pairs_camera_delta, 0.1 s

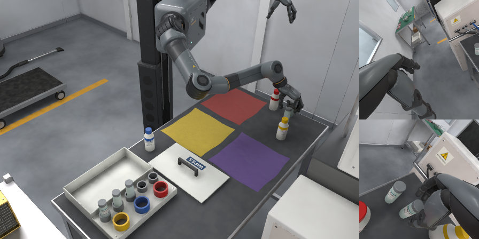R 512 -57 1585, 1 78 63, 93 23 -29, 48, tips 17 15 124, 26 79 125, 6 79 124, -13 40 67. L 515 -521 1728, -1 78 63, -91 -26 32, 96, tips 17 13 122, 29 -106 123, 6 -107 125, -18 -107 121. Base. Camera 1039, 0 -78 -63

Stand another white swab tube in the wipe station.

R: position x=+0 y=+6 z=+4 rotation rx=+0.0 ry=+0.1 rz=+0.0 grip=+1 thumb thumb_x=+0 thumb_y=+0 thumb_z=+0 index index_x=+0 index_y=+0 index_z=+0 ring ring_x=+0 ring_y=+0 ring_z=+0
